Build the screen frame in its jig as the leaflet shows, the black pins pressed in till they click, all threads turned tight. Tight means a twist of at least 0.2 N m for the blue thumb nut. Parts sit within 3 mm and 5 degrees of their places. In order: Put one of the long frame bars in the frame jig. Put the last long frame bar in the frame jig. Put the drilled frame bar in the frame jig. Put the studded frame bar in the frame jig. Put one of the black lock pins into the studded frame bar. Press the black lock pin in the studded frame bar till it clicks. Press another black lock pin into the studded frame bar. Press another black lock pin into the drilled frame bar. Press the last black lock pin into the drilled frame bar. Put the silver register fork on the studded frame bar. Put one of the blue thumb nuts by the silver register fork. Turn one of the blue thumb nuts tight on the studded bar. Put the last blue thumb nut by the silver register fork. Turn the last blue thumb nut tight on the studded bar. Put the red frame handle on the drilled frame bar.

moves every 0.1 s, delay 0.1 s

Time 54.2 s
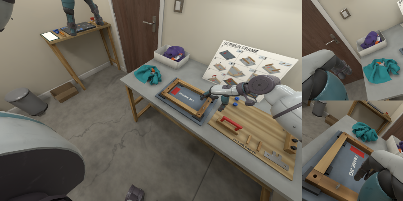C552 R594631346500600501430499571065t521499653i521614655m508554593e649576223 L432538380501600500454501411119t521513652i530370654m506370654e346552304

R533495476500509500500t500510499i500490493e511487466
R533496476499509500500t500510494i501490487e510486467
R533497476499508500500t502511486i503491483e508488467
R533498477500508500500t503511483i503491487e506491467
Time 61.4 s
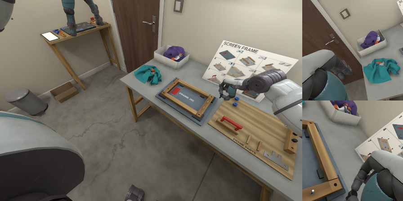C552 R613630363500600499503501600004t524540633i527572636m509555579e648576226 L432538380501600501454501411119t521513652i530370654m506370654e346552304

R488511514
hold
hold
hold
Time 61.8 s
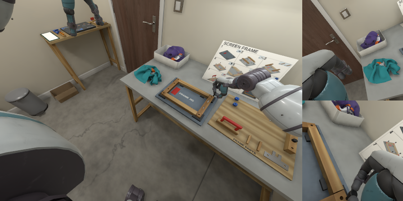C552 R609634368501600499503501600004t524540633i527572636m509555579e644579234 L432538380501600501454501411119t521513652i530370654m506370654e346552304

R494503498
R490505498
R492506499
R498504500
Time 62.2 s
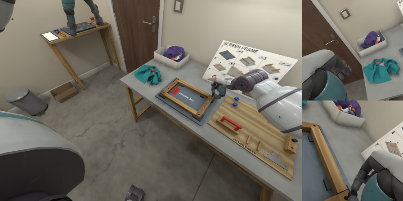C552 R607635368501600500503500600004t524540633i527572636m509555579e644580234 L432538380501600501454501411119t521513652i530370654m506370654e346553304

R500505500
R500505500
hold
R500501500
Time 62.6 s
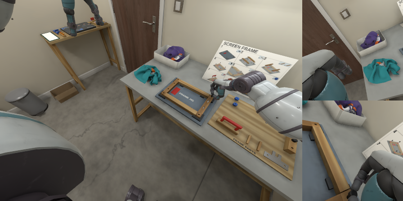C552 R606637368501600500503500600004t524540633i527572636m509555579e643581234 L432538380501600501454501411119t521513652i530370654m506370654e346553304

hold
hold
R500503500t502512495i502488494m500500502
R500505500t503521490i504480488
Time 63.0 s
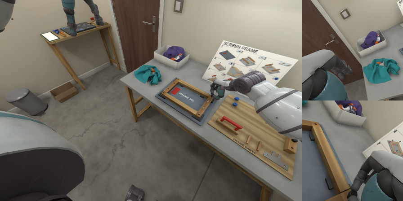C552 R606637368501600500503500600004t524540633i527572636m509555579e643581234 L432538380501600501454501411119t521513652i530370654m506370654e346553304

R500506500t503525486i505476484m500500501
R500506500
R500508499t504525487i505475484m500500499
R500511499
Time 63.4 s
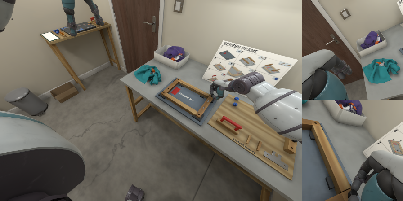C552 R607638368501600500503500600003t524541632i527572636m509555580e643582234 L432538380501600501454501411119t521513652i530370654m506370654e346553304

R500513499
R500516499
R500518499
R500520499
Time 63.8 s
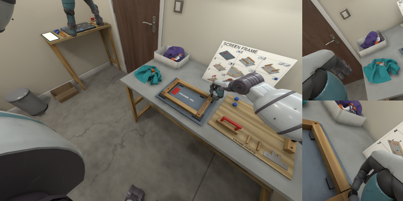C552 R607638369501600501503499600003t524541632i527572635m509555579e643583235 L432538381501600501454501411119t521513652i530370654m506370654e346553305

R500520499
hold
hold
hold
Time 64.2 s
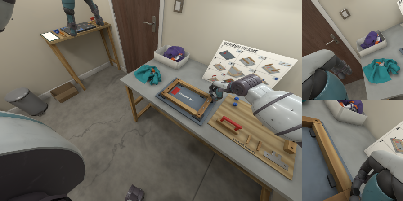C552 R606641368501600501503499600002t523541632i528571633m509555579e642584234 L432538380501600501454501411119t521513652i530370654m506370654e346553304

R500505498t503519491i503482491m500500499
R500501498t501507498i501493498m500500499
R500500499t501500500i500499500m500500501
Rt501499500i499500500m500500501
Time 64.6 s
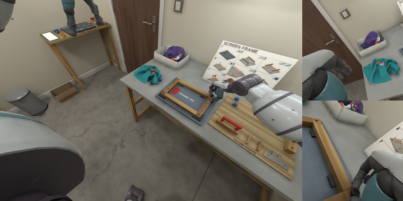C552 R606641368501600500503500600003t522540633i528571634m509555579e642584234 L432538380501600501454501411119t521513652i530370654m506370654e346553304

Rt501500499i500500499
Rt500500499i500500499
Rt501498499i500502500
R500500499t501495500i499507501m500499504
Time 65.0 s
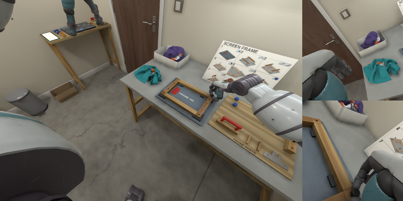C552 R606641368501600500503500600006t522538633i527573633m509555580e642584234 L432538380501600501454501411119t521513652i530370654m506370654e346552304

R500492499t502495501i499509502m500500507
R500483500t502502501i499504502m500499513e504490500
R500481501t501504501i499501501
R500484500t500505500i499500500m500500506
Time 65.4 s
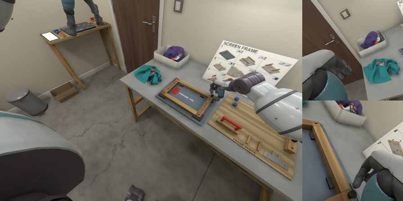C552 R606637368501600500503500600012t524535633i526580635m509554590e643582234 L432538380501600501454501411119t521513652i530370654m506370654e346553304

R500489500t500505500i500501500
R500492501
R500499501
R500505501t500502500
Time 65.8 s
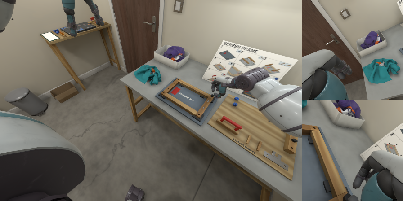C552 R606632368501600500503500600006t524541634i526580635m509554593e644580234 L432538380501600501454501411119t521513652i530370654m506370654e346553304

R500506500t500502500
R499503500t500502500
Rt500503500
hold
Rt500503500
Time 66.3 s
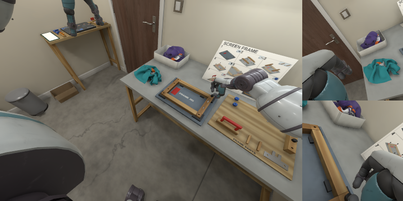C552 R606634368501600500503500600004t524544634i526581635m509554593e643580234 L432538380501600501454501411119t521513652i530370654m506370654e346553304

R500501500
R500502500t500503500
hold
Rt500502500
Rt500503500
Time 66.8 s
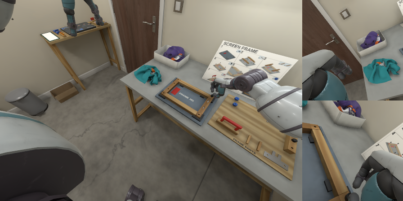C552 R606634368501600500503500600000t525547634i526581635m509554593e643581234 L432538380501600501454501411119t521513652i530370654m506370654e346553304

hold
Rt500503499
Rt500499499i500499500
Rt500500498i500497499m500500498
Rt499500500i500498500m499500500
Rt499502500i500495500m500500501
Rt500502501m500500501
Ri500495500
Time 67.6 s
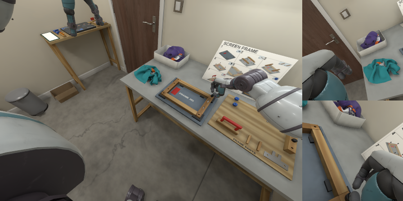C552 R606634368501600500503500600000t524550633i526578635m508554592e643581234 L432538380501600501454501411119t521513652i530370654m506370654e346553304

Ri500495500
Ri501495500
Ri501495500
Ri501495500
